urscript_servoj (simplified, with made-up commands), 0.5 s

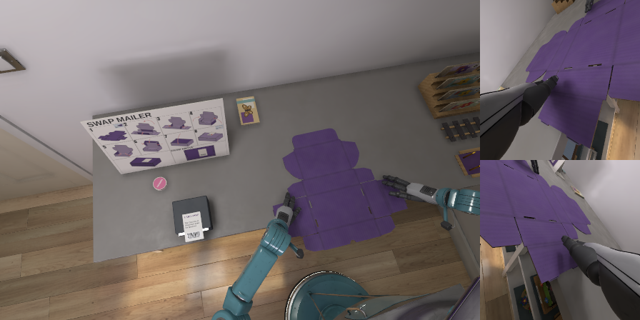R joints 83 85 -88 136 57 -50 34, 420 -289 796, -6 -4 -100, 89 44 -7, 29, tips 55 104 75, 27 143 97, 3 152 102. L joints 46 45 -35 123 53 -81 12, 485 182 797, -5 4 -100, -77 64 7, 29, tips 55 -104 74, 27 -144 97, 5 -153 103. Torso joints 184. Base. Camera 386 373 1812, 34 -11 -93, -31 -95 0
right: servoj([1.4469, 1.4890, -1.5292, 2.3718, 0.9892, -0.8654, 0.5954])
right: rq_move(178)
right: set_thumb([0.055, 0.104, 0.075])
right: set_index([0.027, 0.143, 0.097])
right: set_middle([0.003, 0.152, 0.102])
left: servoj([0.7972, 0.7846, -0.6081, 2.1454, 0.9268, -1.4184, 0.2016])
left: rq_move(178)
left: set_thumb([0.055, -0.104, 0.074])
left: set_index([0.027, -0.144, 0.097])
left: set_middle([0.005, -0.153, 0.103])
set_torso([0.184])
set_base([0.000, 0.000, 0.0000])

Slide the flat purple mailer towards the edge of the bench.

right: servoj([1.5040, 1.4985, -1.4589, 2.3623, 1.2193, -0.9120, 0.3626])
right: rq_move(179)
right: set_thumb([0.056, 0.104, 0.075])
right: set_middle([0.004, 0.153, 0.102])
left: servoj([0.8560, 0.7842, -0.5949, 2.1954, 0.9913, -1.5068, 0.2309])
left: set_index([0.026, -0.144, 0.096])
left: set_middle([0.004, -0.152, 0.102])
set_base([0.000, 0.000, -0.0005])
